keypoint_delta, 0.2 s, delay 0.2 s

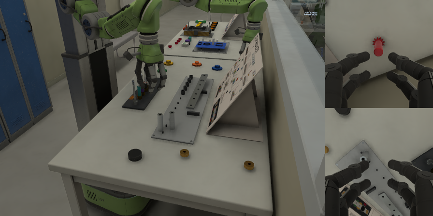R -48 374 820, 0 100 0, -60 0 80, 30, tips 18 -23 146, 18 23 147, -18 23 147, -18 -23 146. L 418 440 1259, 0 100 0, 68 0 73, 29, tips 18 22 146, 18 -23 147, -18 -22 146, -18 22 146. Base. Camera 544, -1 49 87, 100 3 0

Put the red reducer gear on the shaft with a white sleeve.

R500500500503500496497500504t500500500i500500500m500500500r500500500 L500503499503500503497500497t500500500i500501500m500500500r500500500 B500500500
